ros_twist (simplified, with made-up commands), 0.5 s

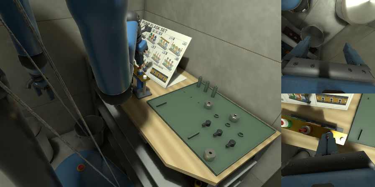R 469 17 900, 34 3 -94, 10 -100 0, 7. L 143 510 607, 0 0 -100, -30 95 0, 94. Base. Camera -111 -480 1290, 61 51 -61, 66 -75 2

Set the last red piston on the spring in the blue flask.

right_twist: {linear: {x: 0.001, y: 0.001, z: -0.021}, angular: {x: 0.00, y: 0.00, z: 0.00}}
right_gripper: {position: 0.004}
left_twist: {linear: {x: 0.000, y: 0.000, z: 0.000}, angular: {x: 0.00, y: 0.00, z: 0.00}}
left_gripper: {position: 0.094}
cmd_vel: {linear: {x: 0.000, y: 0.000}, angular: {z: 0.000}}
